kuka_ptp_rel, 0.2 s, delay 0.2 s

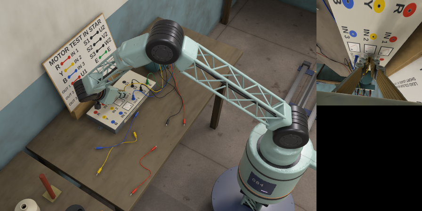R joints 67 50 88 -42 67 139, 145 -803 877, -68 -1 -74, 1 -100 1, 10. Torso joints 41. Base. Camera 1029 17 2281, -51 -35 -78, -55 83 -1

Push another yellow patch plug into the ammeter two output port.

PTP_REL {A1 -0.03, A2 -0.31, A3 0.00, A4 0.10, A5 0.24, A6 -0.20}
GRIP(0.0)
